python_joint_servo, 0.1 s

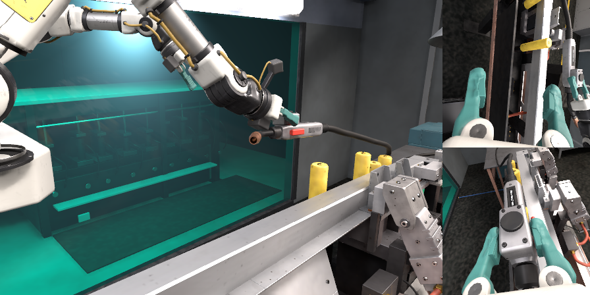R joints 16 31 -8 110 -41 -32 -155, 603 -334 1259, 90 -2 -43, 2 -99 10, 33. L joints 31 60 82 84 116 -45 50, 603 -37 1332, 47 -46 -75, -15 -88 45, 72. Torso joints 900. Camera -19 -793 1397, 66 70 -26, 73 -68 0
right.servo_j([0.274, 0.535, -0.133, 1.921, -0.724, -0.555, -2.704])
right.gripper.move(0.033)
left.servo_j([0.545, 1.044, 1.433, 1.458, 2.031, -0.794, 0.866])
left.gripper.move(0.072)
torso.move(0.900)

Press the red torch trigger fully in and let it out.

right.servo_j([0.138, 0.433, -0.172, 2.056, -0.566, -0.602, -2.924])
right.gripper.move(0.024)
left.servo_j([0.440, 1.068, 1.431, 1.343, 2.117, -0.930, 0.908])
